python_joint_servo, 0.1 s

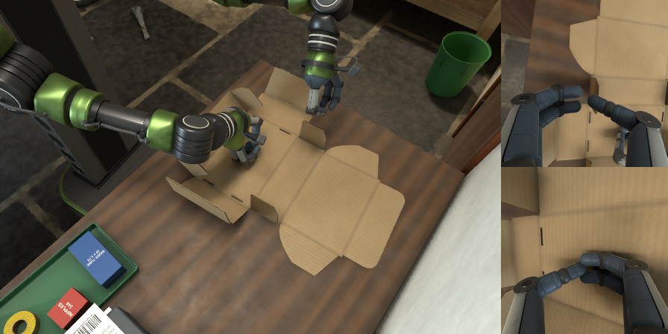R joints -17 10 75 62 -65 79, 548 57 8, 26 37 -89, 11 -93 -35, 0, tips 0 -7 128, 12 3 130, -12 1 125. L joints 5 21 79 47 -87 80, 663 172 100, 33 -10 -94, -4 -99 10, 7, tips 0 13 129, 12 -11 131, -12 -11 131. Torso joints 653. Base. Camera 799 -376 745, -27 44 -86, 85 53 1
right.servo_j([-0.301, 0.167, 1.309, 1.090, -1.128, 1.371])
right.gripper.move(0.000)
right.move_thumb(0.000, -0.007, 0.128)
right.move_index(0.012, 0.003, 0.130)
right.move_middle(-0.012, 0.001, 0.125)
left.servo_j([0.087, 0.367, 1.383, 0.828, -1.522, 1.395])
left.gripper.move(0.007)
left.move_thumb(0.000, 0.013, 0.129)
left.move_index(0.012, -0.011, 0.131)
left.move_middle(-0.012, -0.011, 0.131)
torso.move(0.653)
base.move(0.000, 0.000, 0.000)

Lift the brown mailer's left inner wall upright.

right.servo_j([-0.298, 0.168, 1.260, 1.132, -1.113, 1.317])
right.move_thumb(0.000, -0.006, 0.128)
right.move_middle(-0.012, 0.008, 0.131)
left.servo_j([0.193, 0.317, 1.479, 0.866, -1.724, 1.457])
left.gripper.move(0.016)
left.move_thumb(0.000, 0.017, 0.129)
left.move_index(0.012, -0.017, 0.131)
left.move_middle(-0.012, -0.017, 0.131)
torso.move(0.652)
